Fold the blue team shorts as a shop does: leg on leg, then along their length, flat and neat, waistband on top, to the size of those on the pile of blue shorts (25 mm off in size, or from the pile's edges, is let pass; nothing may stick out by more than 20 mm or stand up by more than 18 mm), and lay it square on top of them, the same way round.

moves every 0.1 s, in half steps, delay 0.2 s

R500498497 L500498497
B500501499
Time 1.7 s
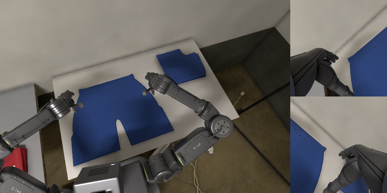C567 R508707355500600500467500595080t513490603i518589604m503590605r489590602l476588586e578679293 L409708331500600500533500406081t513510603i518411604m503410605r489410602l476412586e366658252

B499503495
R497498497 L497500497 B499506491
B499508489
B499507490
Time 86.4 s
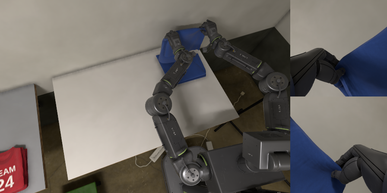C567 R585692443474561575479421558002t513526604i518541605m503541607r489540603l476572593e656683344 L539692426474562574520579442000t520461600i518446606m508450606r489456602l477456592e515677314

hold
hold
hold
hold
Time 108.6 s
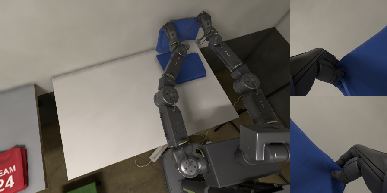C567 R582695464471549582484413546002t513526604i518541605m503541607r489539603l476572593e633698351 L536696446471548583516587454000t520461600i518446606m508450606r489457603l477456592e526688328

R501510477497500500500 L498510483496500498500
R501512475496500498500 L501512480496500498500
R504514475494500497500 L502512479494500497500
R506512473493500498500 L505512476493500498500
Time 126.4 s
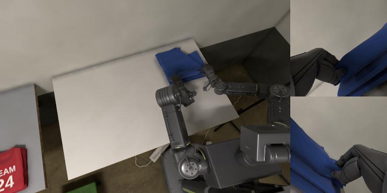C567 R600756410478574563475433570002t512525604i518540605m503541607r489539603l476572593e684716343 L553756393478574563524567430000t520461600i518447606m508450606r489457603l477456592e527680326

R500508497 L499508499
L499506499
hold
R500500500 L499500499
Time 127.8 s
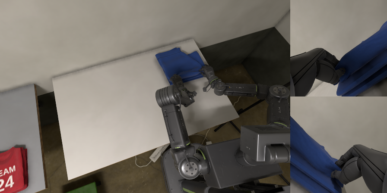C567 R600757410478574563476433570002t513525604i518541605m502541607r489540603l476572593e684716343 L553757393478575563524566429000t520461600i518446606m507450606r489456603l477456592e527681326

R503486489496500498500t500483501i499521499m502517499r500511499l501496499 L504488486497500500500t492527504i500488499m498485500r501486499e509486498
R505486482492500497500t500488501i499512499m501511500r501507499l499504499 L505486482494500500500t495521501i500493500m499493500l501493499e497484494
R505486479490500495500t500496500i500503500m501505500l500502499 L505488476492498497500t498507500i500498500e489488494
R505488476488500495500t500501500m500501500l500501499 L506490473489498497500t501498500m500501500e482490492
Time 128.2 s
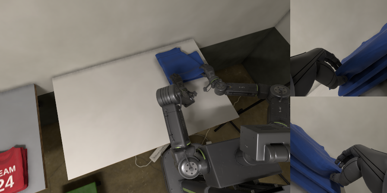C567 R600755409478575562476434571030t512518605i518561606m503560606r489561603l477565593e685715343 L553755392479575563525566429032t513482605i518438605m504437606r489437603l477437592e528679326

R507488475488500495500 L507488472488500495500e474490489
R509484471485500495500 L510486472485500495500e464494487
R510482469485500495500 L510482469483500493500e460496485
R510476469483500493500 L509476471481500493500t500499500e465486483
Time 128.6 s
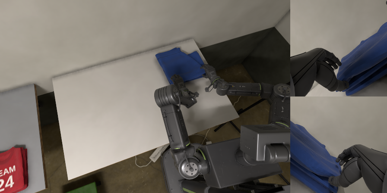C567 R601753405480580557474440576038t513514605i518565605m503564605r490564602l477566592e687712342 L555754387480579558526561425040t512488605i518436605m503435605r490436602l477434591e525676324

R509472471481500493500 L509470471481500493500
R507460475479500492500 L507462475481500493500
R505452479479500492500 L505454476481500493500
R504444483479500492500 L505444482479500492500e482452465
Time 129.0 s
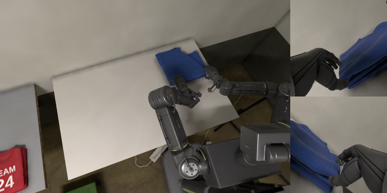C567 R603750399483586548472449581037t513515604i518564606m503564605r490564602l477566592e689707341 L557750382483586548529551419038t512486605i518436605m503436605r490436602l477434591e519673321

R504438486478500493500 L504438486479500492500e482448462
R502436490478500493500 L502436490479500492500e485452462
R500438492479500492500 L502438493479500492500e485458465
R500446494481500493500 L500446494481502493500
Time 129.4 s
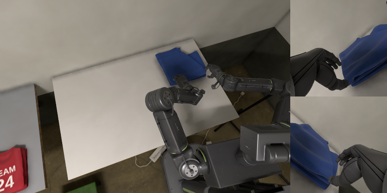C567 R605741396487592536470462587037t513515604i518564606m503564605r490564602l477566592e690699341 L558741378487592537531539413038t512486605i518436605m503436605r490436602l477434591e516665315

R499452496483500493500 L500454497483502493500
R499464499488500495500 L499466499488500495500
R499476499492500497500 L499476499492500497500
R499486499 L499486499
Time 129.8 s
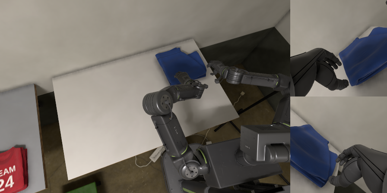C567 R605731395491597524469474591037t513515604i518564606m503564605r490564602l477566592e689691341 L558732377492596526532527409038t512486605i518436605m503436605r490436602l477434591e513658309

hold
L500498497
hold
hold
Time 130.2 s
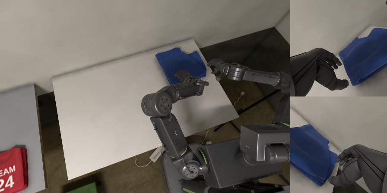C567 R605728395493598521469478592037t513515604i518564606m503564605r490564602l477566592e688689341 L558728377493597522532523408038t512486605i518436605m503436605r490436602l477434591e512657307

hold
hold
L499502499
hold
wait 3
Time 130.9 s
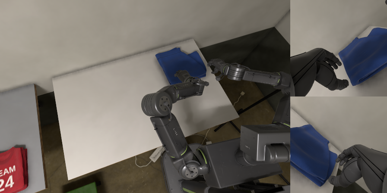C567 R605728395493598521469478592037t513515604i518564606m503564605r490564602l477566592e688689341 L558729377493597522532523408038t512486605i518436605m503436605r490436602l477434591e512657308

Lt513494500i500491500m500496501r500499500
Lt535476494i502472496m500483502r499489501l499497500
Lt545458481i504454485m500463498r498469498l496489498
Lt532445467i504458480m501449487r496454488l492476491
Lt505446462i503470480m501457483r496456481l492471485
Lt490464473r498472482l493475483
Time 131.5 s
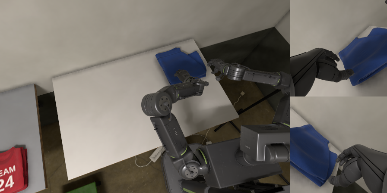C567 R605728395493598521469478592037t513515604i518564606m503564605r490564602l477566592e688689341 L558729377493597522532523408041t544468601i519410602m503419608r489424603l476430591e512657308

Lt488483488i501493493m500490492r499488489
Lt492494497m500493493l498493493
Lt495497499r500498497
Rt513505500i500509500m500504501r500501500 Lt497498499m500496496
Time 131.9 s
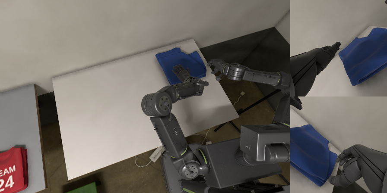C567 R605728395493598521469478592037t513515604i518564606m503564605r490564602l477566592e688689341 L558729377493597522532523408025t551416564i522380583m504377591r485380584l467400574e512657308

Rt535523494i502526496m500517502r499510501l499503500 Lr500499499
Rt544541481i504546484m500538498r498529498l496513497
Rt532555467i504543480m500551487r497545489l492526490
Rt506554462m500543483r496545480l492529485
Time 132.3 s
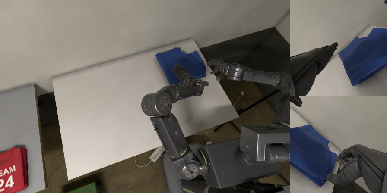C567 R605728395493598521469478592039t526519605i518573605m503569606r490566602l477567592e688689341 L558729377493597522532523408025t547413563i523379581m504371586r485379582l466397572e512657308

Rt489538473m500525485l494522486
Rt487520486i501507493m500511492l497511491
Rt492506497m500506495r500506495l499505495
R500500497t496502500m500504496r500502498l499503496
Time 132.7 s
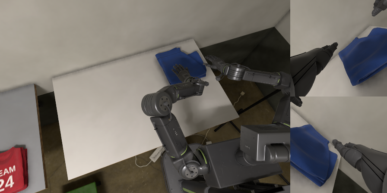C567 R605728395493598521469478592025t556580566i522616586m503621592r486616587l468596579e688689341 L558729377493597522532523408025t547413563i523379581m504371585r485378582l466397572e512657308

R500508497t498501500m500503497r500501499l499503496e499506499 L499508499e504508502
R500524497e499522499 L499524499e504524502
R499542499e499538501 L499544499e503542503
R499556499e499552501 L500556497e503554506
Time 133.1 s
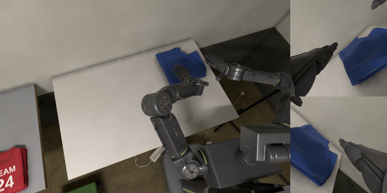C567 R605729395493598521469478592024t548587563i523620582m503628587r485621583l467602573e688689341 L558729377493597522532523408025t547413563i523379581m504371585r485378582l466397572e512657308

R499556499e499554501 L500556497e501556504
R500554497t501500500e500554500 L500554497e501556504
R500548497e500552500 L499548499e500554503
R500540497e500546500 L499540499e500548500
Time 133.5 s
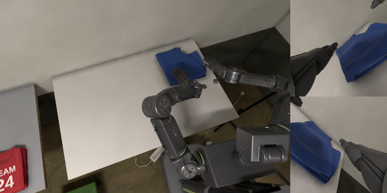C567 R605738395493598521469478592024t547587562i523620581m503629586r485621582l466603571e688697341 L558739377493597522532523408025t547413563i523379581m504371585r485378582l466397572e513666308

R500524497t498501500e499532499 L499524499e502534496
Rt497501500 Le502516496
hold
hold
